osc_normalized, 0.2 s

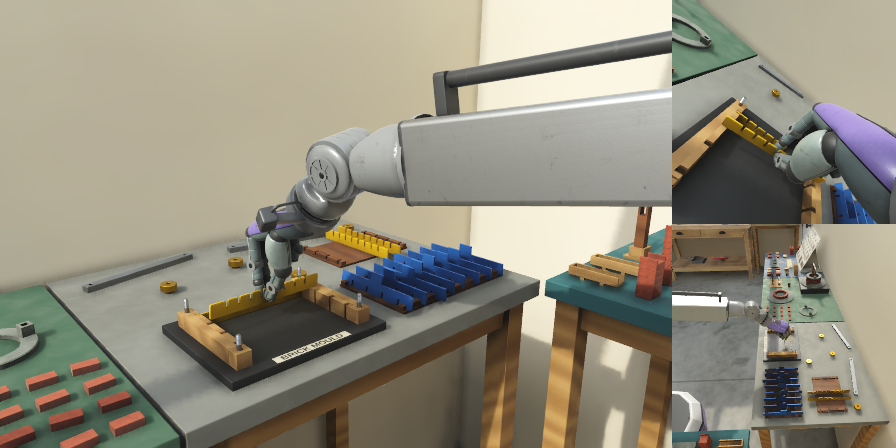R 868 242 50, 14 3 -99, 98 14 15, 0, tips 14 44 121, 23 54 121, 7 56 122, -8 29 64, -17 31 56. Base. Camera 218 519 337, 83 -49 -27, -51 -86 -1

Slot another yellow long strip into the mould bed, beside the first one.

[0.002, 0.001, -0.004, 0.002, -0.033, -0.023, 0.99, 0.000, 0.000, 0.000, 0.000, 0.000, 0.000, 0.000, 0.000, 0.000, 0.000, 0.000, 0.000, 0.000, 0.000, 0.000, 0.000, 0.000, 0.000]
